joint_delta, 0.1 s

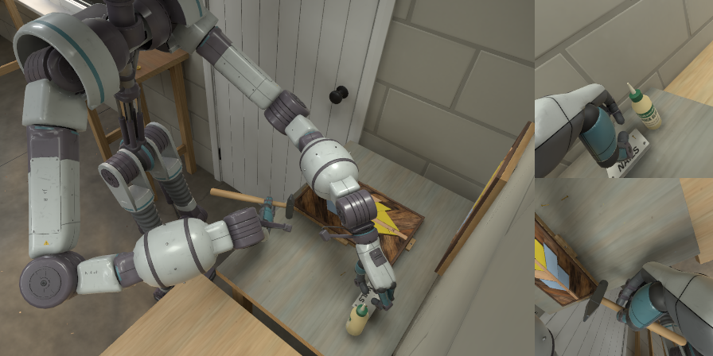R joints 33 44 -39 113 90 -80 123, 484 -45 989, -24 96 -15, -2 -16 -99, 6, tips 21 44 153, 33 69 154, 8 71 154. L joints 60 7 -57 65 34 -50 18, 847 -147 925, 13 -10 -99, -85 51 -16, 8, tips 24 -37 133, 26 -76 135, 9 -54 92. Torso joints 569. Base. Camera 804 -719 1897, -30 62 -73, 89 46 3

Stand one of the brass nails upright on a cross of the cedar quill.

R500500500500500500500494t506531487i496482492m499487494 L500492492486489507494499t500499500i500501500m500500501 B500500500
